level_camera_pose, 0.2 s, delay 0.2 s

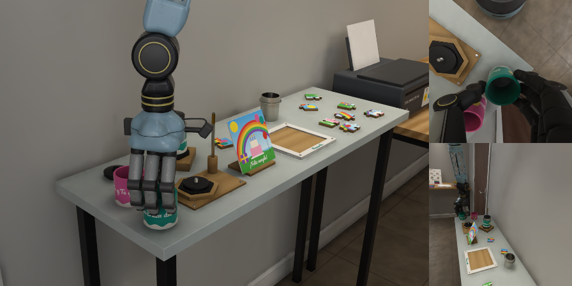R -98 486 866, 0 100 -4, -15 -4 -99, 62, tips 0 -40 176, 30 35 178, 0 46 178, -30 33 178. Camera 1398, 1 40 92, 100 -2 0
R476621466500600496485496401062t500500500i500500500m500500500r500500500

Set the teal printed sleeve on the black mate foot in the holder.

R479612476500600496485496401047t500511498i500494499m500488499r500495499
